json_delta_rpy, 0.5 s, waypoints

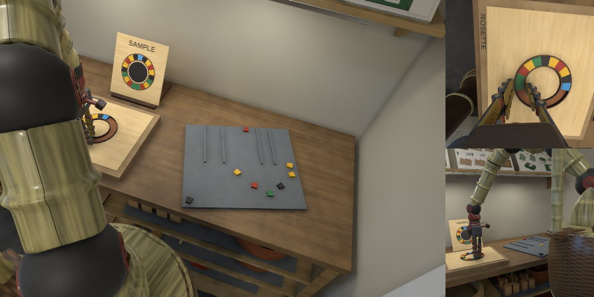R 417 493 943, 0 1 -100, 94 33 0, 32. Base. Camera -10 -185 1768, 60 24 -76, 49 -86 11

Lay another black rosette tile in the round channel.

{"arm": {"position": {"x": -0.7, "y": -182.2, "z": 9.8}, "rotation": {"roll": -0.3, "pitch": -0.1, "yaw": -2.2}}}
